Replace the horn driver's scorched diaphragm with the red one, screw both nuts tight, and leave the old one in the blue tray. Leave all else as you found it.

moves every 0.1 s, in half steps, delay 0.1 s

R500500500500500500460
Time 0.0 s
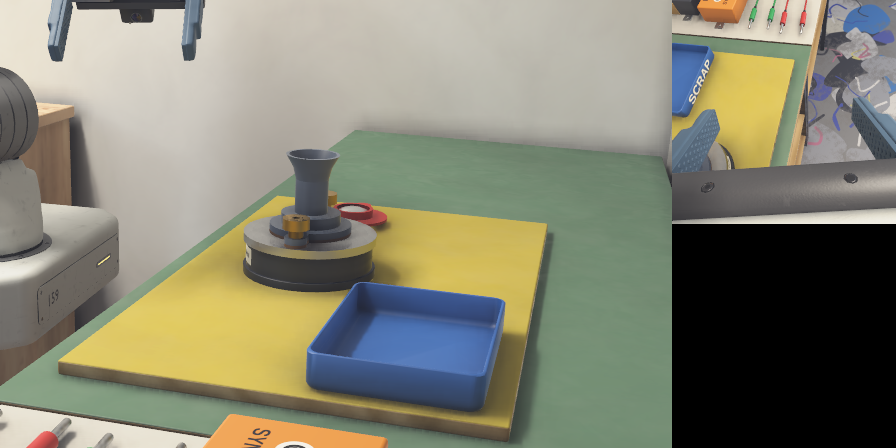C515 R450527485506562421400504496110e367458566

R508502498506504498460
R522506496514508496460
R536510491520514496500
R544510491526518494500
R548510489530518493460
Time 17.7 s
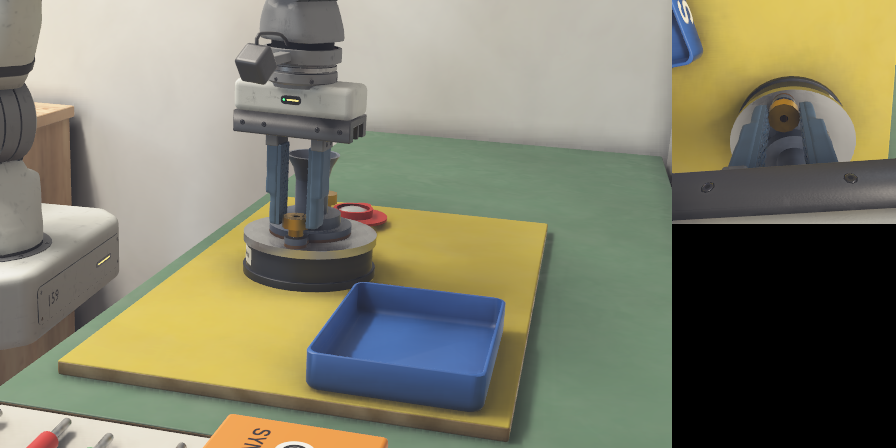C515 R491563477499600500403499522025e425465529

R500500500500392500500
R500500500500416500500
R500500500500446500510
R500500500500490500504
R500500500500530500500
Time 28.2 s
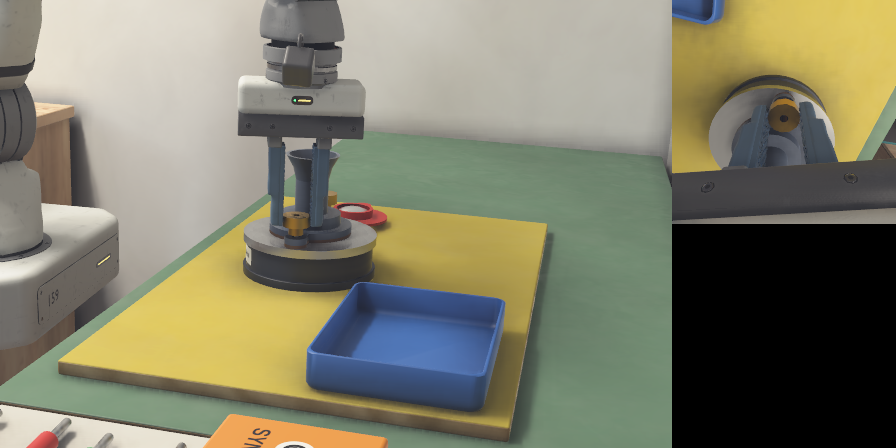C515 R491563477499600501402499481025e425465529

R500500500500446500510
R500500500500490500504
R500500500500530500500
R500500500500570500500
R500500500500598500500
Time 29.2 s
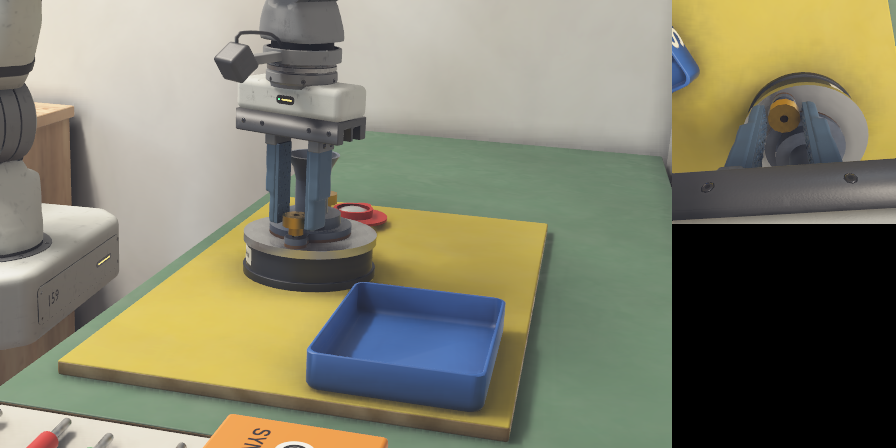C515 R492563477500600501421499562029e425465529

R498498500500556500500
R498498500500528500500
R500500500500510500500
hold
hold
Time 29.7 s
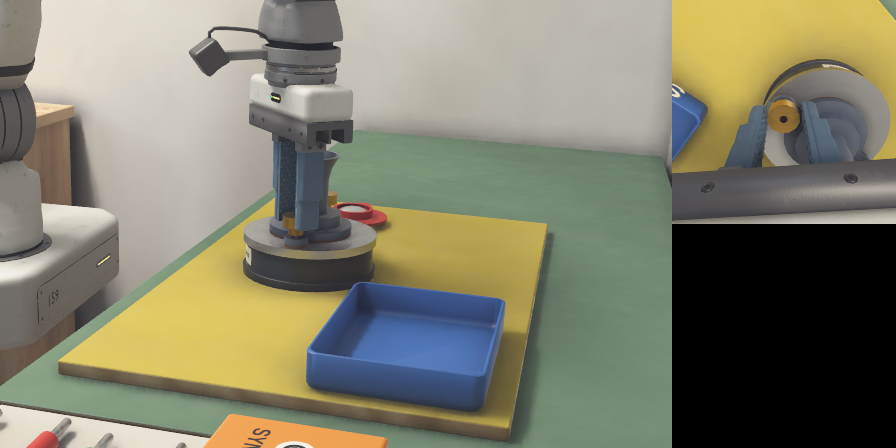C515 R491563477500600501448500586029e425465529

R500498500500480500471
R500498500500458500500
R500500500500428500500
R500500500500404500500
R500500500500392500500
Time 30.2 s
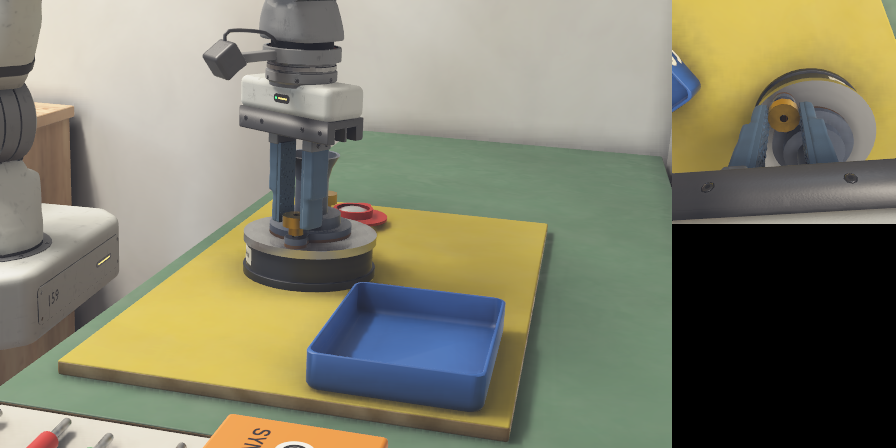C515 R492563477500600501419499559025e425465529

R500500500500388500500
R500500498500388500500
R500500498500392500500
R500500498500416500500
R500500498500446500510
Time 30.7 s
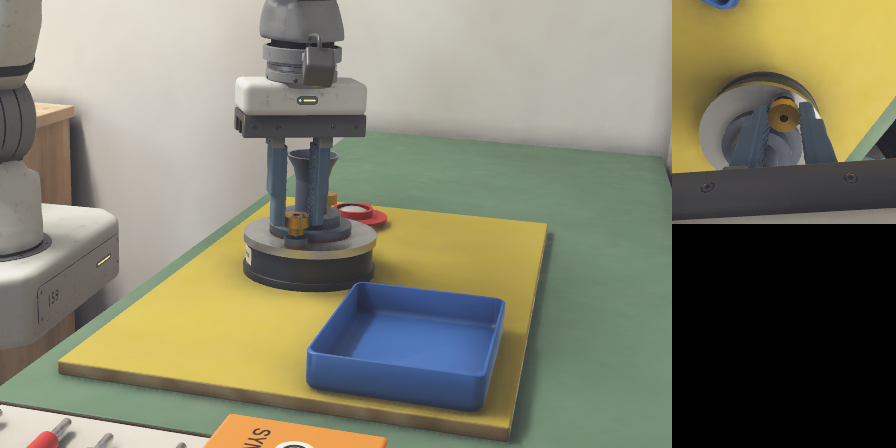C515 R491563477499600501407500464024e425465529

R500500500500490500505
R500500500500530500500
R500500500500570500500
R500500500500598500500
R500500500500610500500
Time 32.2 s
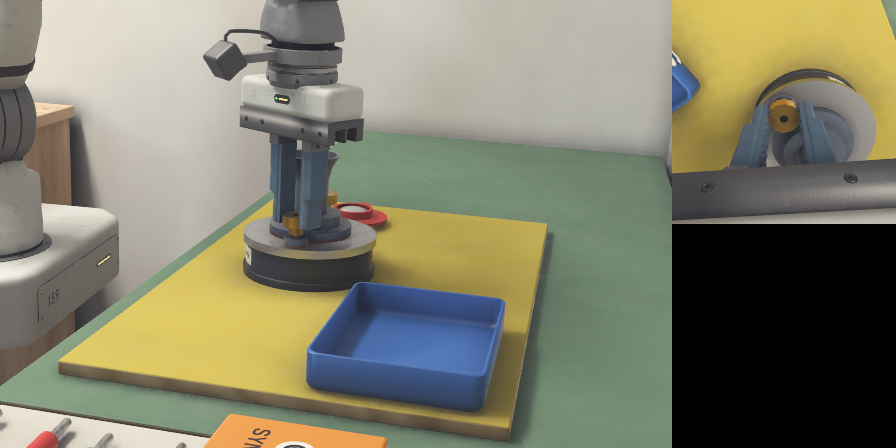C515 R491563477499600501419499559023e425465529

R500500500500388498500
R500500500500388500500
R500500500500392500500
R500500500500416498500
R500500500500446500510
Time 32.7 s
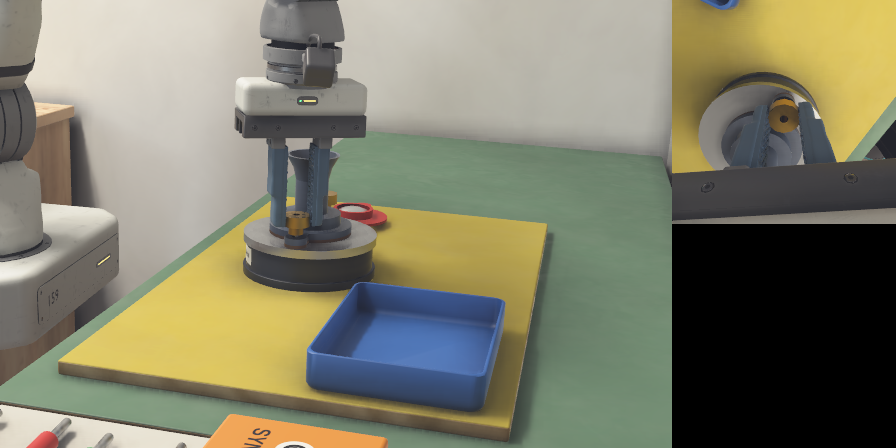C515 R491563477499600500407499465023e425465529

R500500500500490500506
R500500500500530498500
R500500500500570500500
R500498500500598500500
R500500500500608500500
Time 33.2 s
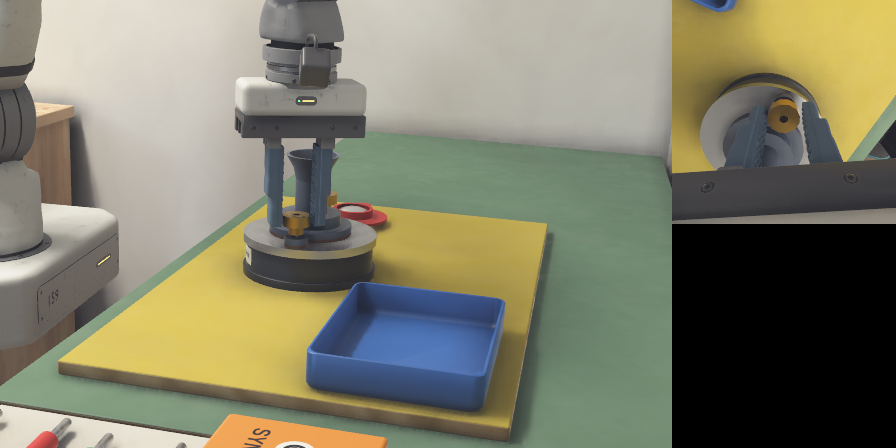C515 R491563477499600500401499485029e425465529

R500500500500610500500
R500500500500612500500
R500500500500608500500
R500498500500584500500
R500498500500554500471
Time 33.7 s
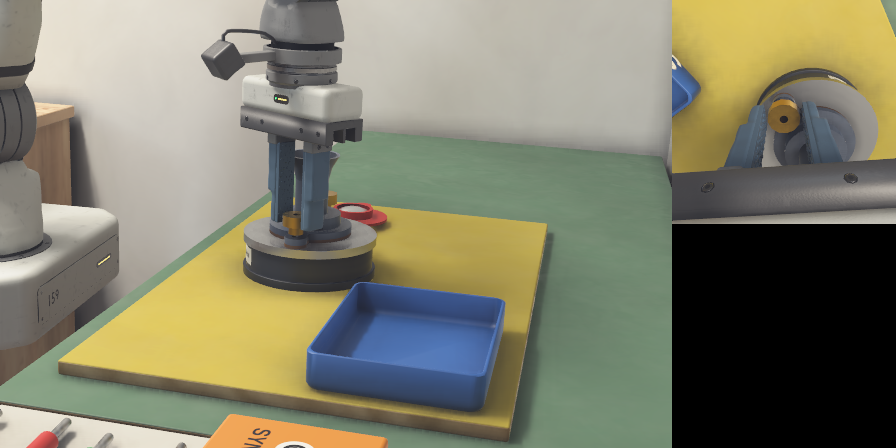C515 R491563477500600500433499574029e425465529

R500500500500510500500
R500500500500470500500
R500500500500430500500
R500500500500402500500
R500500500500390500500
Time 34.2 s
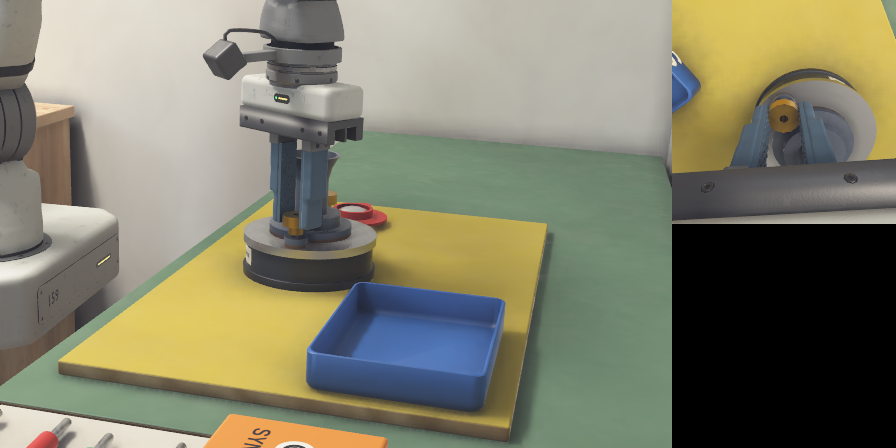C515 R492563477500600500419500559023e425465529

R500500500500388500500
R500500500500388500500
R500500500500394500500
R500500500500416500500
R500500500500446500510
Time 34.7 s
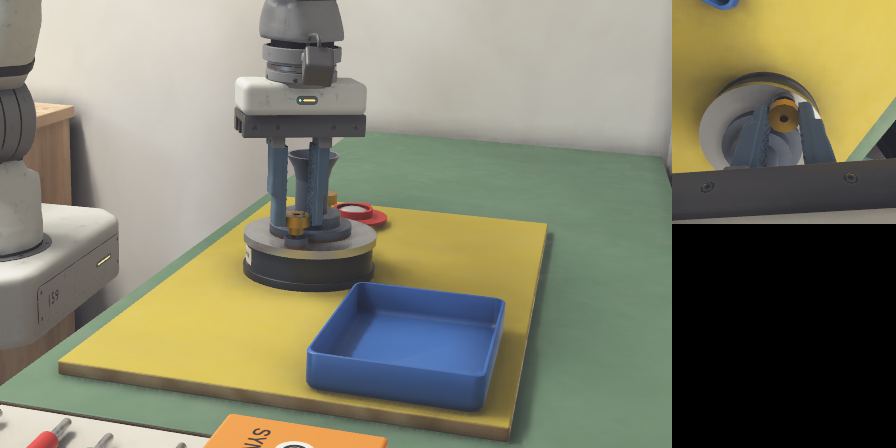C515 R491563477500600500406500465023e425465529

R500500500500490500506
R500500500500530500500
R500500500500570500500
R500500500500598500500
R500500500500610500500
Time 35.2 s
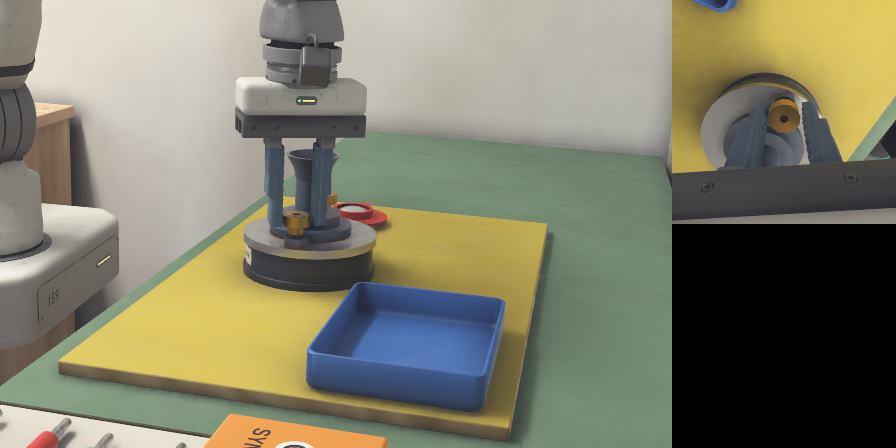C515 R491563477500600500401500485029e425465529

R500500500500610500500
R500500500500610500500
R500500500500608500500
R500500500500584500500
R500500500500556500500
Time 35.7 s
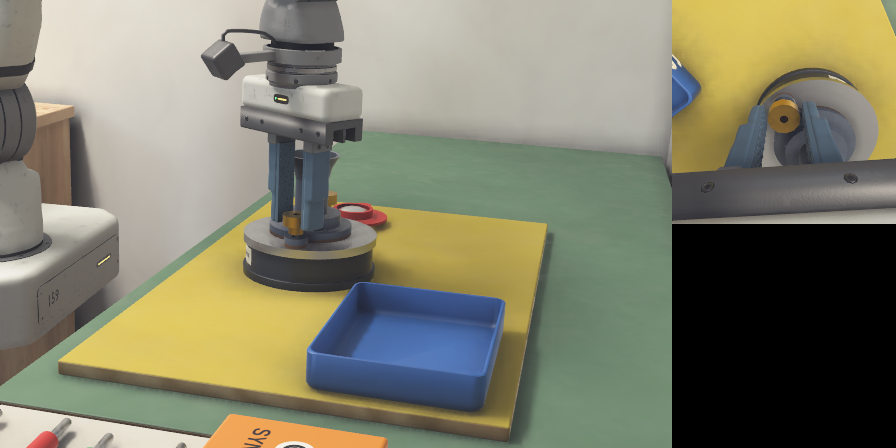C515 R492563477500600500433500574029e425465529

R500498500500530500500
hold
hold
hold
R500500500500480500471
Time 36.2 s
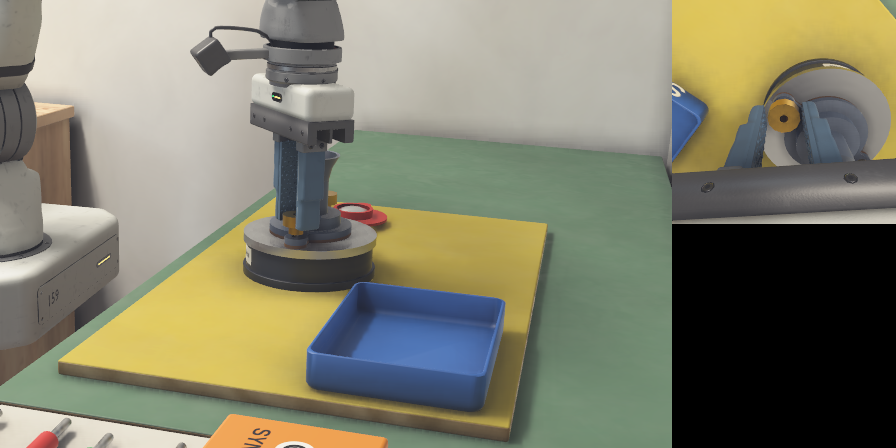C515 R492563477500600500448500586029e425465529

R500500500500458500500
R500500500500428500500
R498500500500404500500
R500500498500392500500
R500500498500388500500
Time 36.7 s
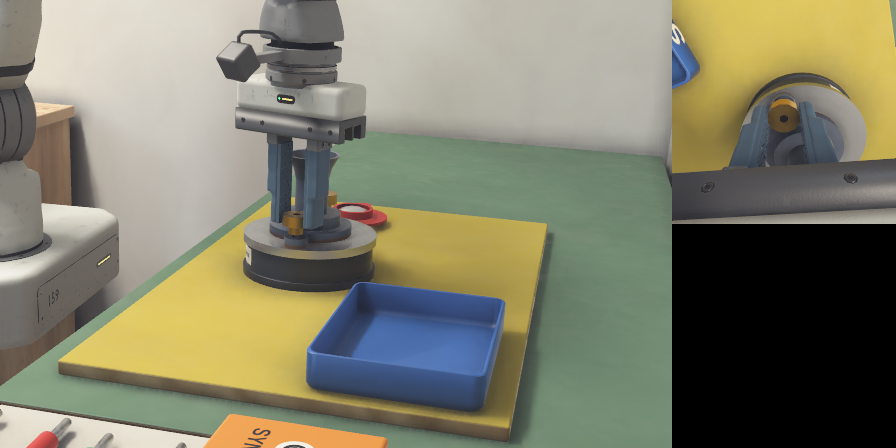C515 R492563477500600500409500542025e425465529

R500500498500388500500
R500500498500392500500
R500500498500416500500
R500500498500446500510
R500500498500490500505
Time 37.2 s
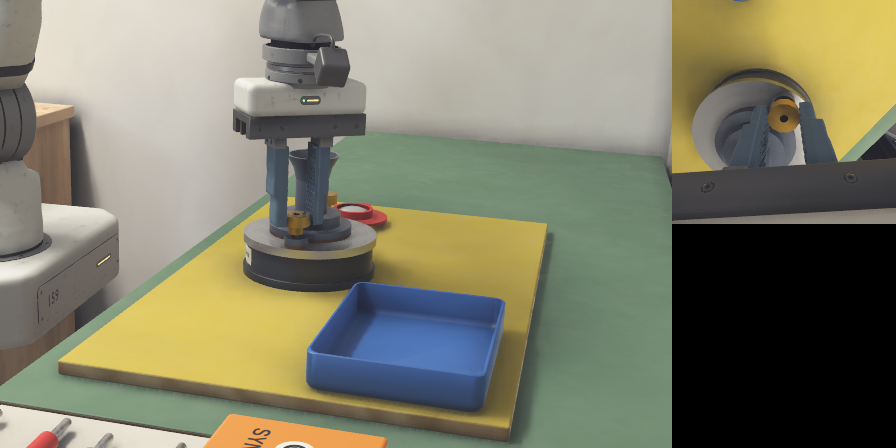C515 R491563477500600501411500455025e425465529

R500500498500530500500
R500500500500570500500
R500500500500598500500
R500500500500610500500
R500500500500612500500
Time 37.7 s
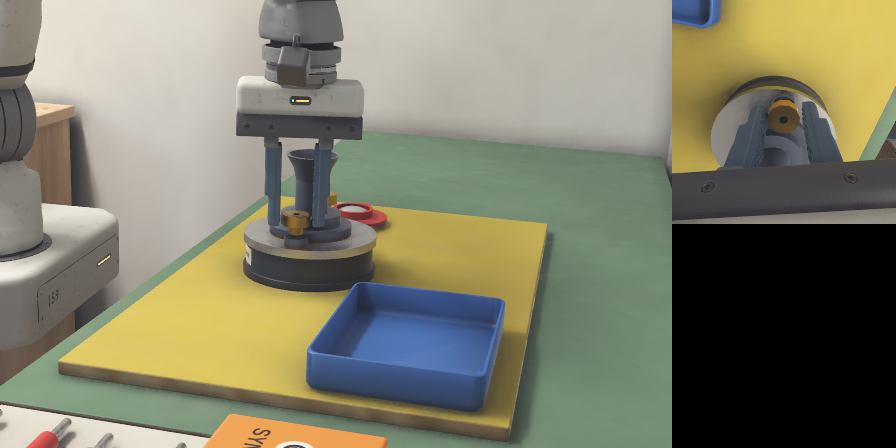C515 R491563477500600501400500505030e425465529

R500500502500610500500
R500500500500606502500
R500500500500584502500
R500500500500554500471
R500498500500510500500
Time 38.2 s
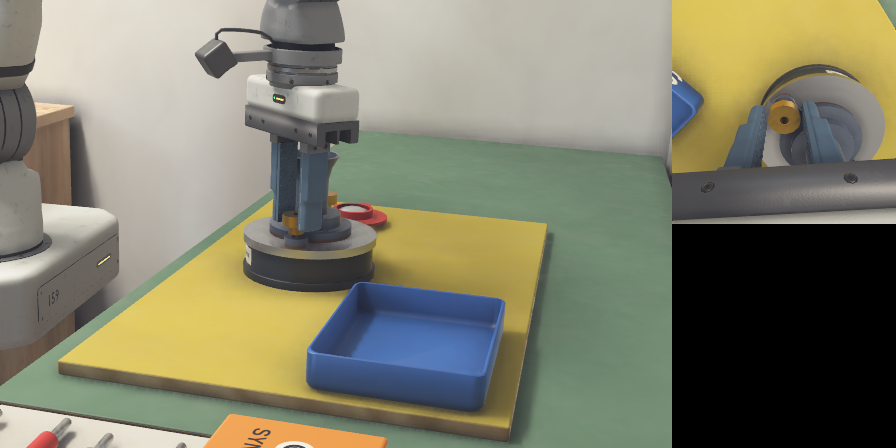C515 R491563477499600500441499581030e425465529

R500498500500470500500
R500500500500430500500
R500500500500402500500
R500500500500390500500
R500500500500388500500
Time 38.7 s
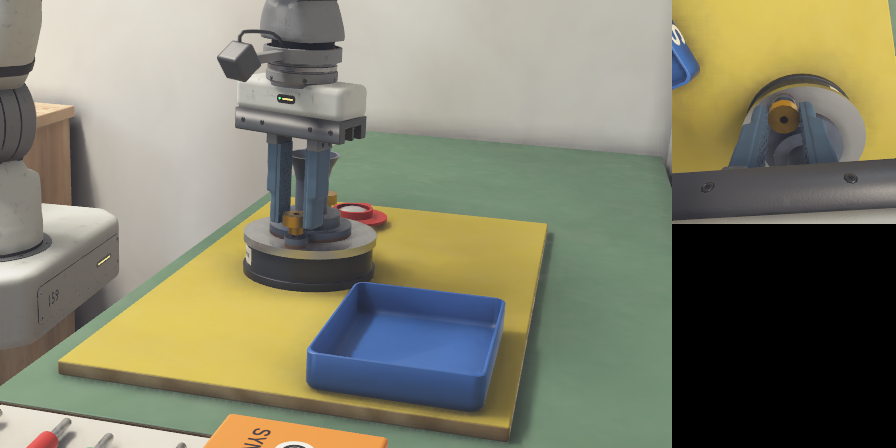C515 R491563477499600500409499541025e425465529

R500500500500390500500
R500500500500394500500
R500500500500416500500
R500500500502446500510
R500500500502490500504
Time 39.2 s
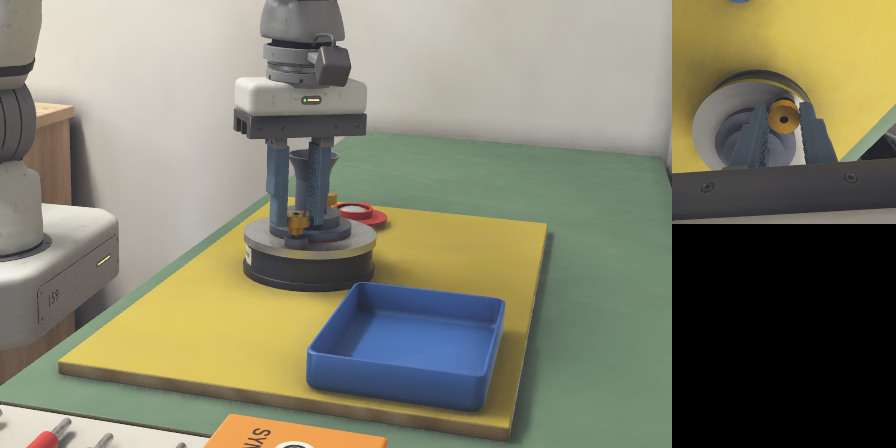C515 R491563477499600500411499455025e425465529

R500500500500530500500
R500500500500568500500
R500500500500596500500
R500500500500610500500
R500500500500612500500
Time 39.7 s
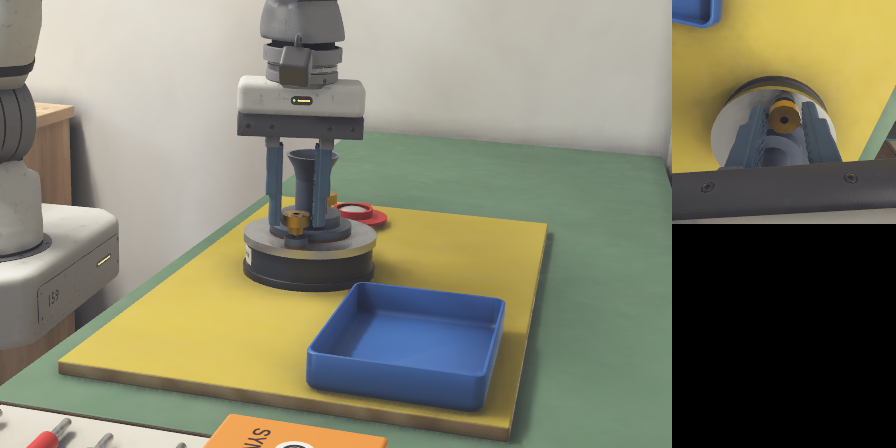C515 R491563477499600501400499504029e425465529

R500500500500612500500
R500500500500606500500
R500500500500584500500
R500500500500554500471
R500500500500510500500
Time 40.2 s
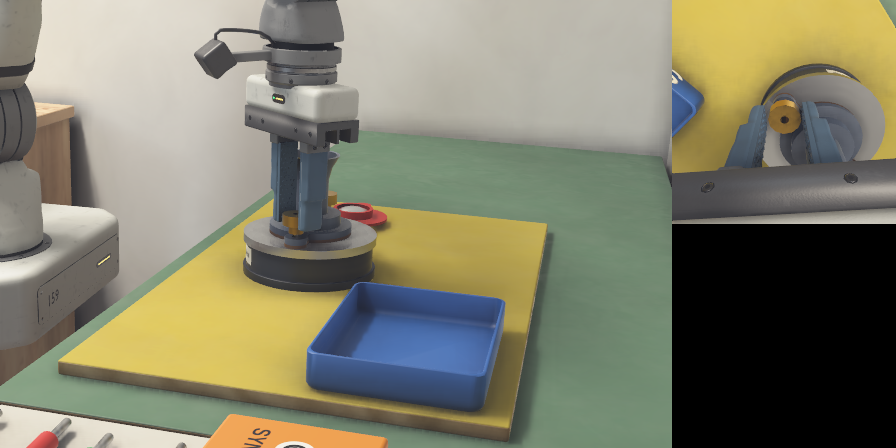C515 R492563477500600501441499581029e425465529

R500498500500470500500
R500498500500430500500
R500498500500402500500
R500496500500390500500
R500496500500388500500
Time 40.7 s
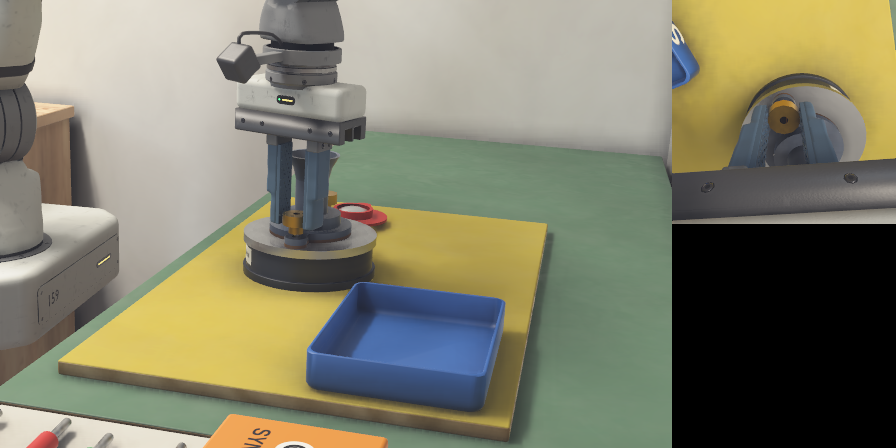C515 R491563477500600501409499541025e425465529

R500494500500390500500
R500494500500394500500
R500498500500416500500
R500498500500444500500
R500498500500472498500
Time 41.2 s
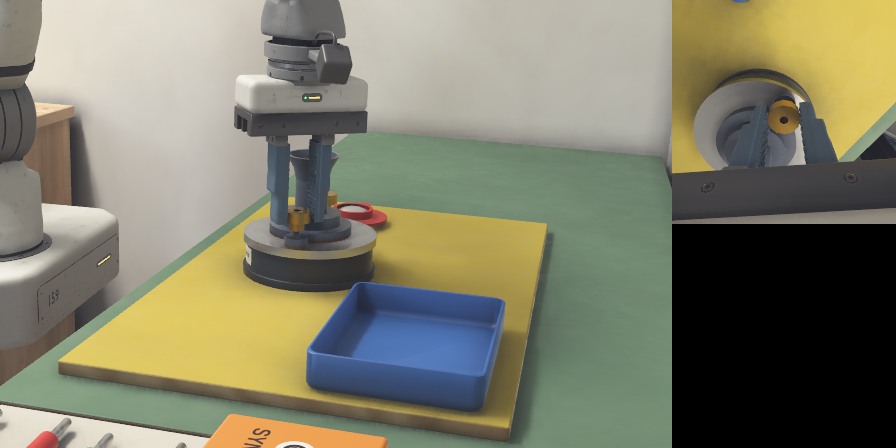C515 R492562477499600500411499455025e425465529

R500500500500490498500
R498500500500498500500
hold
R500496500
R500486500
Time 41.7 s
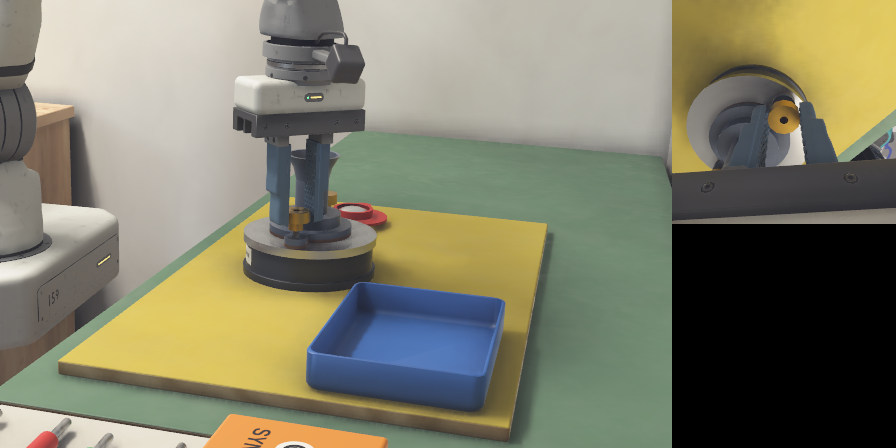C515 R491562477499600500415500448025e425465529

R500478498500504500500
R496478492500514500500
R492484484500524500500
R490498478500530500500
R490508476500534500500
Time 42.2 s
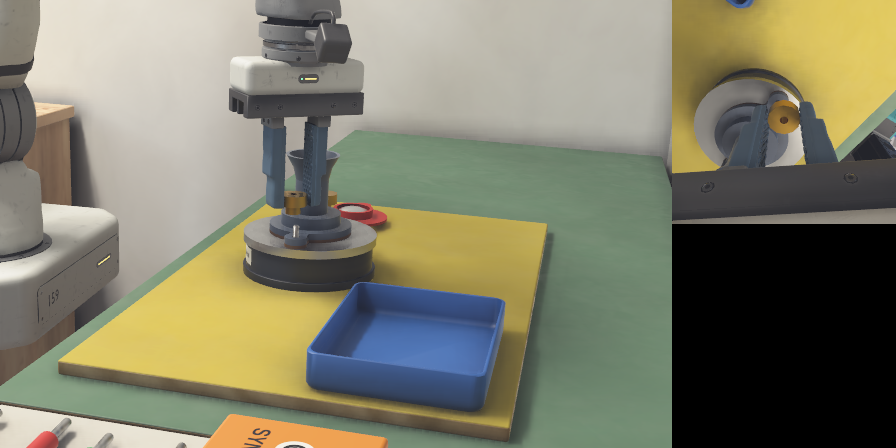C515 R490558475500600500409500459025e424464529

R490516476500534500500
R490520476500534500500
R488526478500534500500
R488532478500532500500
R490540478500530500500
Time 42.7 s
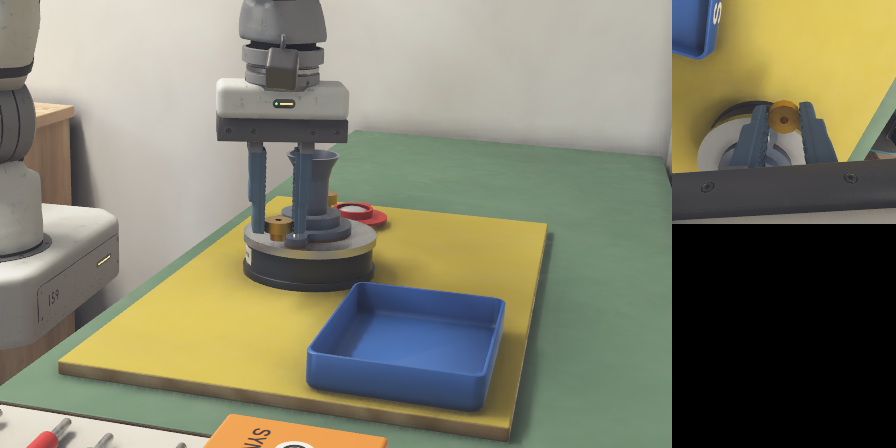C515 R487563469500600501401500489025e425466525

R492548480498528500500
R496546488498518500500
R498534496500508500500
R498516500
hold
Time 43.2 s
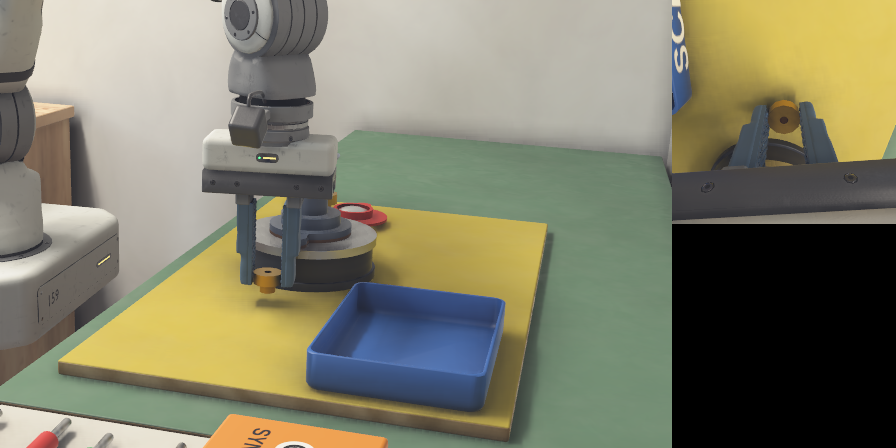C515 R486574465500600501400500506025e428469521

R500498500
hold
R500502500
R500508500
R500512500
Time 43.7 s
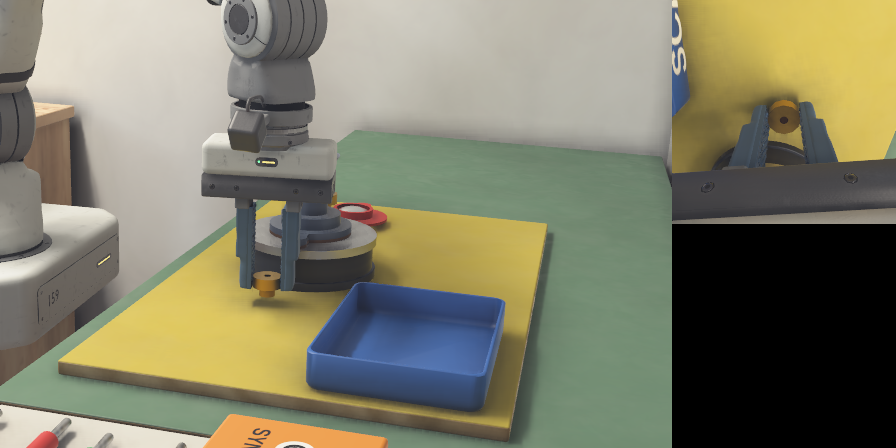C515 R486575465500600500400500506025e428469520

R500510500
hold
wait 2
R500500500500500500510
R500500500500500500508
hold
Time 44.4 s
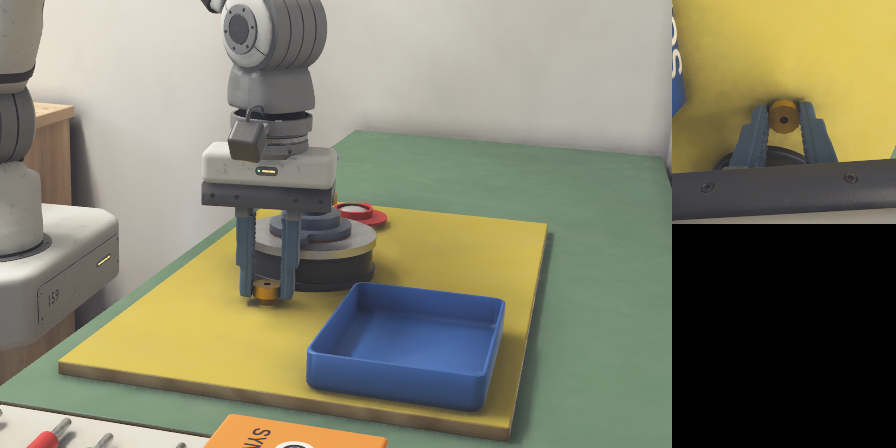C515 R486576465500600500400500506025e429469520

hold
hold
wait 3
R500484500
R500466500
R500440502
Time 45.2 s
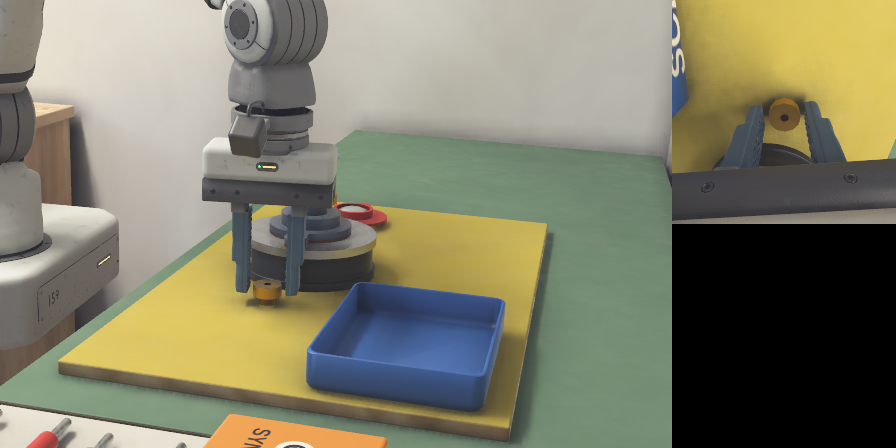C515 R486574465500600501400500506033e428469520

R500422504500502500500
R504410514500506500500
R508410528500512500500
R515422550500522500500
R519436566500528500500
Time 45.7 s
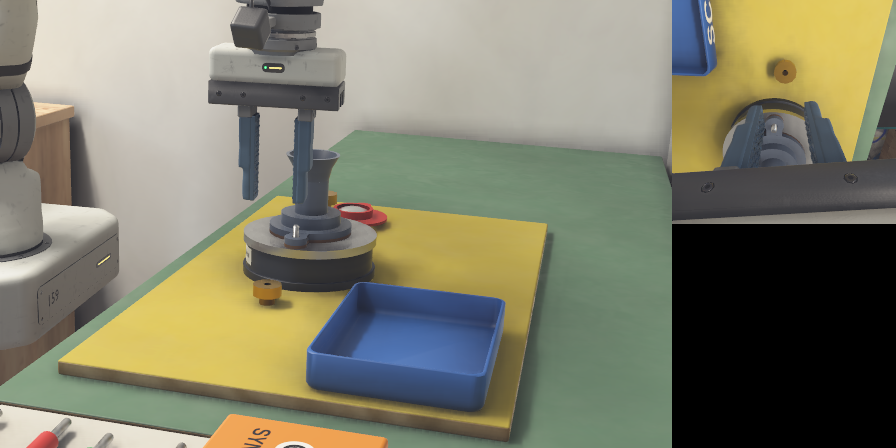C515 R487553469500600500401500513033e422464527

R523454576500532500500
R523468578500534500500
R523478578502534500500
R523482578502534500500
R523496576500534500500
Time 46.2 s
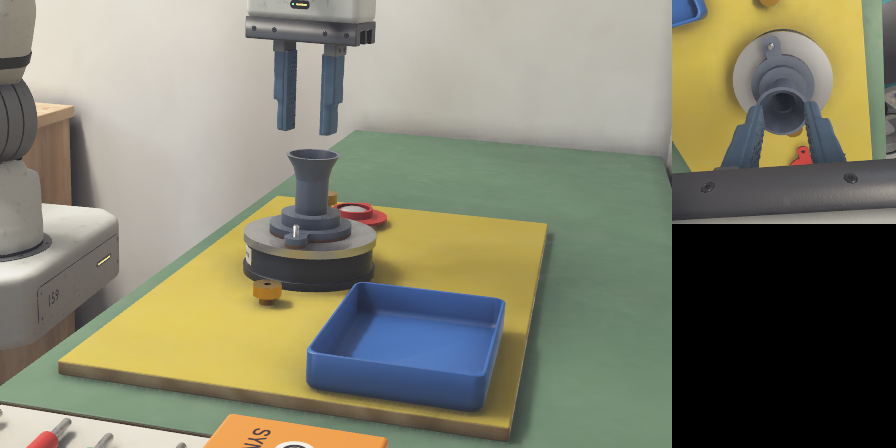C515 R493543490500600500409500542033e418460537

R521508570500530500500
R515520546502520500500
R508526522502510500500
R502518506
hold
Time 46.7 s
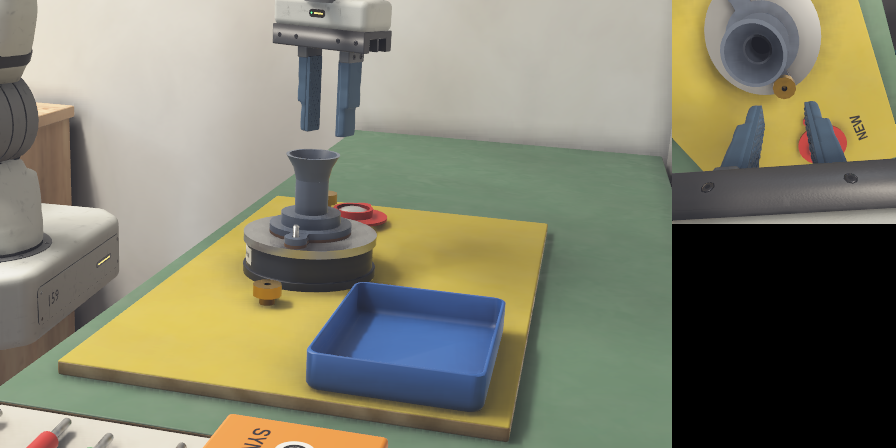C515 R498547502499600500419499559033e418460542

hold
R500500500
R500502500
R500512500
R500524500
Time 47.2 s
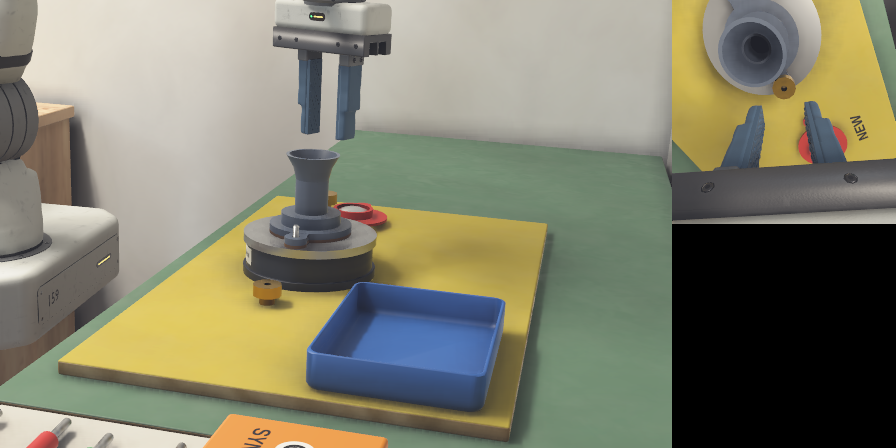C515 R497547502500600500419500559033e418460542

R500544500
R500556500498502498500
R500552500
R500540500500500500500
R500530498
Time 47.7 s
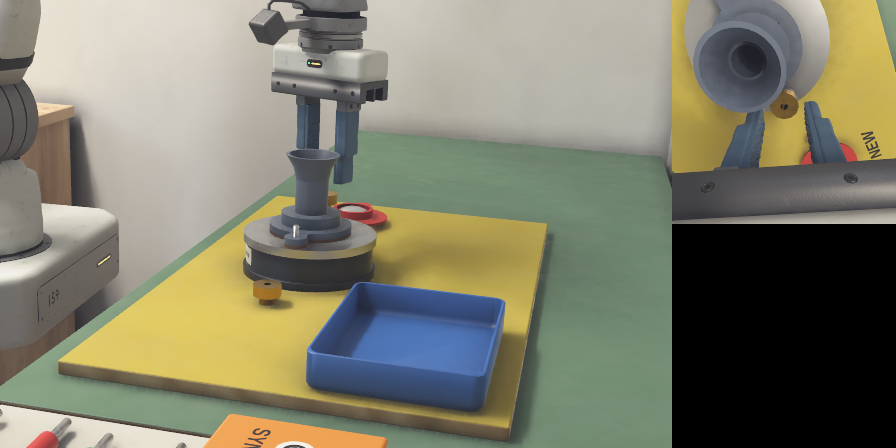C515 R497559502500600499420500559033e421461540

R500522498
R500512500
hold
hold
R500498500500500500467
hold
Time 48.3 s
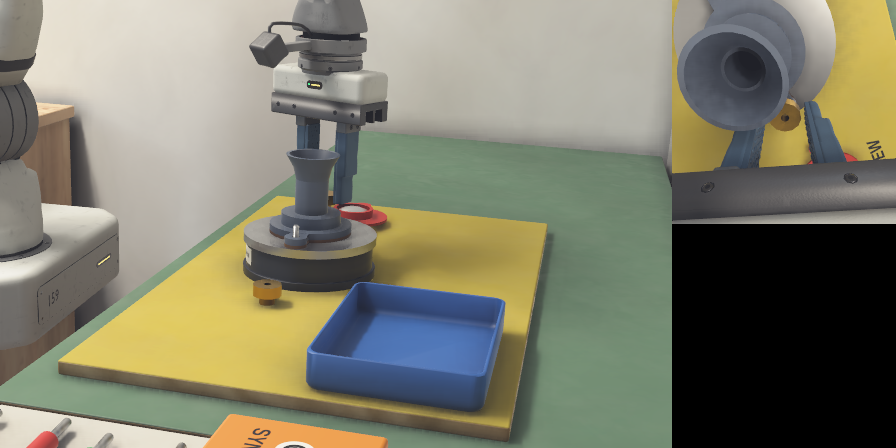C515 R498563502500600500419500559033e424462539

hold
hold
hold
hold
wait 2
R502500500500480500500
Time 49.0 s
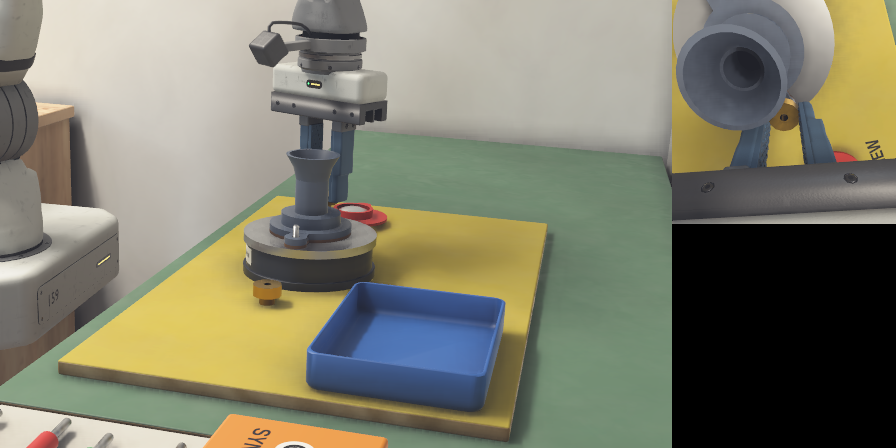C515 R497563502500600500419500559023e423462539

R502500500500456500500
R502500500500426500500
R502500500498402500500
R500500500498390500500
R500500500500392500500
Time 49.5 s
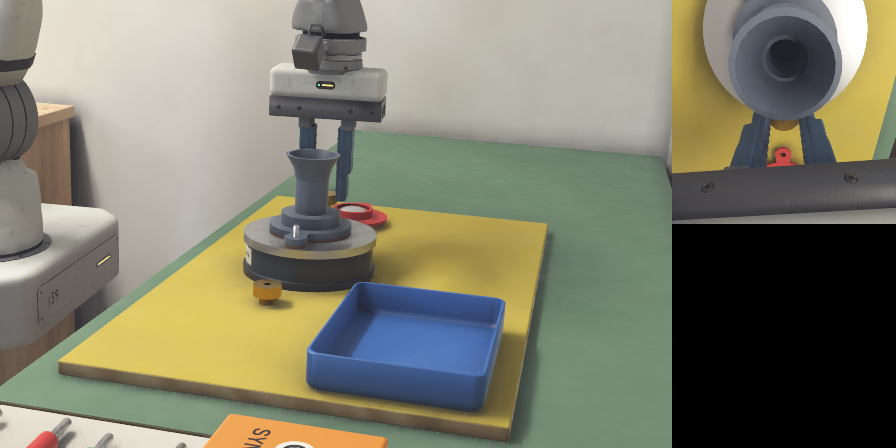C515 R497563502500600500400500503023e424462539

R500500500500414500500
R500500500500444500510
R500500500500488500506
R500500500500530500500
R500500500500570500500
